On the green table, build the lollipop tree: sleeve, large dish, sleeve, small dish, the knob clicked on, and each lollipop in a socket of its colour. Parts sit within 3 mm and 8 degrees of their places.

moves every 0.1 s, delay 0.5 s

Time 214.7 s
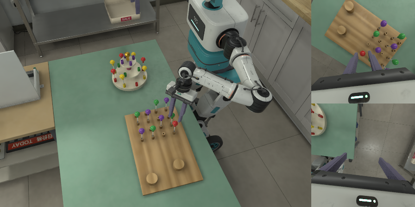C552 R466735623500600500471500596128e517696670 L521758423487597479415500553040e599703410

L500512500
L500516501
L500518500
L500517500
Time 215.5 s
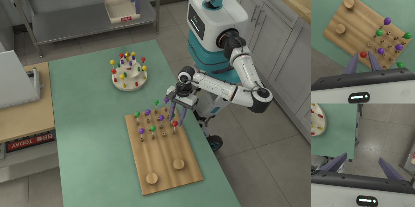C552 R466735623500600500471500596128e517696670 L521766423487597477415501553040e600704410

L500499500500500500479
hold
L500500500
hold
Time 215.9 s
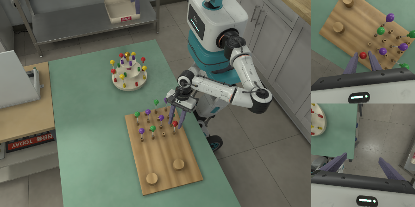C552 R466735623500600500471500596128e517696670 L521769423487597477415501553040e600705410

hold
hold
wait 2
L500493500
L500485500
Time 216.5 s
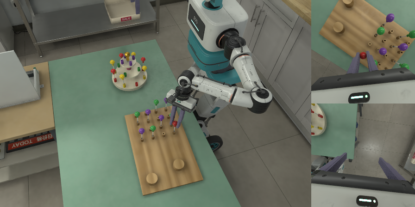C552 R466735623500600500471500596128e517696670 L521769423487596477415501553025e600705410

L500480500
L500476500
L500467500
L499460501
L496459507500501500500e486491499
L490464514500503500500e479490499
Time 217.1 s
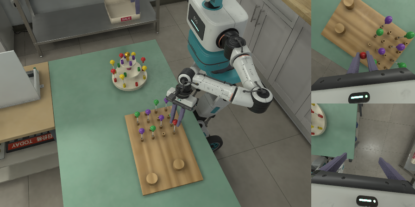C552 R466735623500600500471500596128e517696670 L521762423486596477415500553025e600704410

L482474526500506500500e468491499
L475484537500509500500e459492501
L471493543501512500500e456492504
L471499544501515500500e457494507
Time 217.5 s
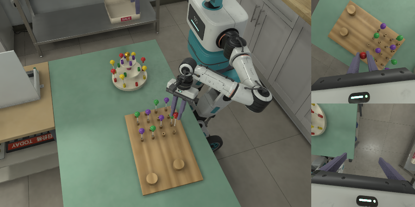C552 R466735623500600500471500596128e517696670 L520745425486596478416500554025e596701410

L471501543501517500500e461495508
L472502541502517500500
L474502539502517500500
L475502538502518500500
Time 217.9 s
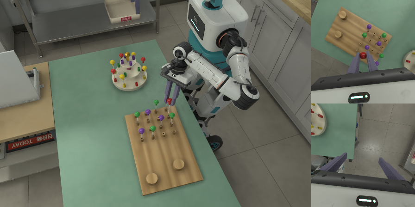C552 R466735623500600500471500596128e517696670 L509739442483597481425500566025e580697411

L475502538501518500500
L475502539501518500500
L474502540501518500500
L473502541501517500500e469496521
